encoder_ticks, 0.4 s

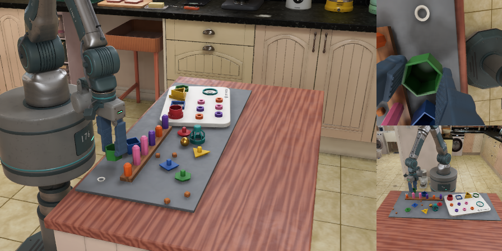R joints 39 23 120 0 37 -102, 381 -289 64, 0 0 -100, -89 46 0, 41. Torso joints 164. Base. Camera 858 -1307 669, -21 87 -44, 97 23 0
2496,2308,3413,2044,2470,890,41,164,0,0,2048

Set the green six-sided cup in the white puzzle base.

2406,2194,3451,2050,2545,926,35,164,0,0,2048
